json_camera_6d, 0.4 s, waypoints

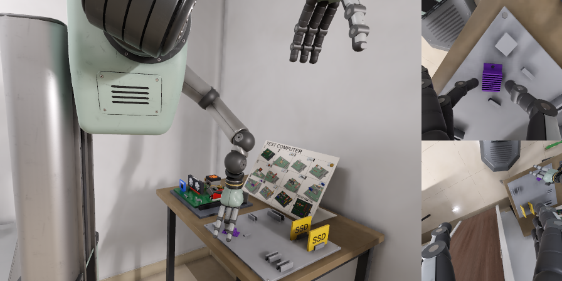R 207 -163 447, -5 98 18, -20 -18 96, 126, tips 0 -75 145, 23 74 147, 0 74 147, -23 74 147. L 72 303 896, -5 98 18, 38 -15 91, 41, tips 0 30 145, 23 -99 133, 0 -29 147, -23 -100 132. Base. Camera 482, 5 -98 -18
{"right": {"position": [0.207, -0.163, 0.447], "rotation": [-0.978, -0.013, -0.208, -0.202, -0.182, 0.962], "gripper": 0.126, "thumb": [0.000, -0.075, 0.145], "index": [0.023, 0.074, 0.147], "middle": [0.000, 0.074, 0.147], "ring": [-0.023, 0.074, 0.147]}, "left": {"position": [0.072, 0.303, 0.896], "rotation": [-0.924, -0.114, 0.365, 0.380, -0.149, 0.913], "gripper": 0.041, "thumb": [0.000, 0.030, 0.145], "index": [0.023, -0.099, 0.133], "middle": [0.000, -0.029, 0.147], "ring": [-0.023, -0.100, 0.132]}, "base": [0.000, 0.000, 0.000]}

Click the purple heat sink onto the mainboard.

{"right": {"position": [0.208, -0.163, 0.447], "rotation": [-0.978, -0.012, -0.208, -0.202, -0.182, 0.962], "gripper": 0.126, "thumb": [0.000, -0.075, 0.145], "index": [0.023, 0.074, 0.147], "middle": [0.000, 0.074, 0.147], "ring": [-0.023, 0.074, 0.147]}, "left": {"position": [0.073, 0.312, 0.897], "rotation": [-0.924, -0.113, 0.366, 0.380, -0.144, 0.914], "gripper": 0.027, "thumb": [0.000, 0.022, 0.145], "index": [0.023, -0.103, 0.129], "middle": [0.000, -0.020, 0.147], "ring": [-0.023, -0.103, 0.129]}, "base": [0.000, 0.000, 0.000]}
